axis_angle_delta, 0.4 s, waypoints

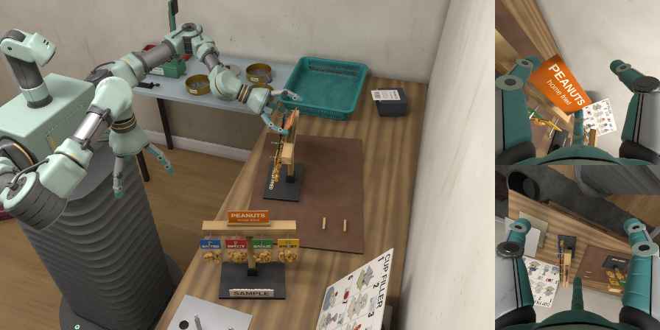R 379 -55 1183, 0 0 -100, 0 100 0, 142, tips 0 -82 147, 71 41 147, -71 41 147. L 610 436 1093, 91 17 -37, 34 18 92, 117, tips 0 63 149, 62 -32 148, -60 -31 148. Base. Camera 1030 -660 1950, -35 65 -68, 90 43 -5

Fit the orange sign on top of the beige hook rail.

right position: 0.1 0.0 0.0; rotation: 0.66 -0.74 0.14 0.1
left position: 0.5 1.4 -0.8; rotation: 0.70 -0.57 0.43 5.6; gripper: 10.3; thumb: 0.0 0.0 0.0; index: -0.9 0.2 0.1; middle: 1.0 0.2 0.1
base: 0.0 0.0 0.0
